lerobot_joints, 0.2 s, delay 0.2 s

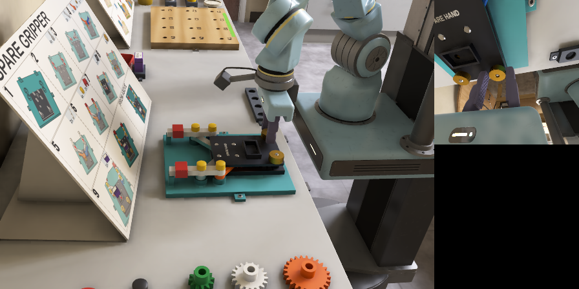R joints -19 25 35 111 -34 57 -129, 371 325 902, 0 0 -100, -2 -100 0, 32. Torso joints 416. Camera 583 1030 1337, -14 -82 -55, -99 12 7
{"j1.pos": -19.2, "j2.pos": 25.5, "j3.pos": 35.2, "j4.pos": 111.4, "j5.pos": -34.4, "j6.pos": 57.0, "j7.pos": -129.4, "grip.pos": 44, "t1.pos": 415.6}

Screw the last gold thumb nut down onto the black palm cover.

{"j1.pos": -18.6, "j2.pos": 26.1, "j3.pos": 36.4, "j4.pos": 110.8, "j5.pos": -35.3, "j6.pos": 57.6, "j7.pos": -134.2, "grip.pos": 24, "t1.pos": 415.6}
